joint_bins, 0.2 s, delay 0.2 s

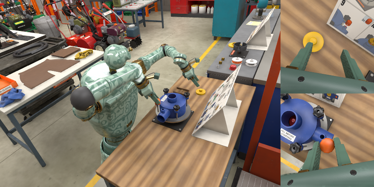R joints 152 26 -99 123 -91 74 36, 407 -4 1086, 36 30 -88, 65 -76 1, 29. L joints 121 88 -95 134 -146 106 38, 463 414 966, 48 23 -84, 43 -90 0, 60. Torso joints 212. Base. Camera 879 -692 1717, -53 63 -57, 81 57 -13

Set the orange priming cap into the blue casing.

127 127 127 130 125 126 132 0 128 129 128 128 128 128 128 138 128 128 128 128
